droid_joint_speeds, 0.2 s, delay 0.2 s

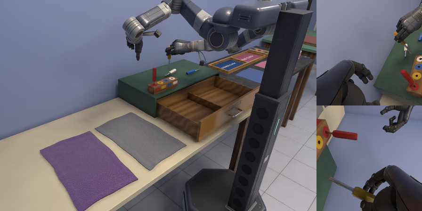R joints 23 54 -96 112 -16 -59 15, 487 79 1095, 88 -3 -48, 19 93 30, 18, tips 15 28 125, 24 61 126, 6 62 125, -11 42 56, -22 41 51. L joints 4 111 104 95 -71 -116 -132, 441 368 1158, 23 -21 -95, -70 64 -31, 46, tips 15 -17 124, 24 -78 125, 6 -77 125, -10 -40 66, -21 -39 60. Torso joints 670. Base. Camera -460 1159 1538, 60 -63 -49, -71 -70 4

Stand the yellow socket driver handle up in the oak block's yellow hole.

[-0.34, 0.10, -0.14, -0.20, -0.26, 0.18, -0.21, 0.97, 0.000, 0.000, 0.000, 0.000, 0.000, 0.000, 0.000, 0.000, 0.000, 0.000, 0.000, 0.000, 0.000, 0.000, 0.000, 0.00, 0.00, 0.00, 0.00, 0.00, 0.00, 0.00, 0.52, 0.000, 0.000, 0.000, 0.000, 0.000, 0.000, 0.000, 0.000, 0.000, 0.000, 0.000, 0.000, 0.000, 0.000, 0.000, 0.000, 0.000, 0.000, 0.00]
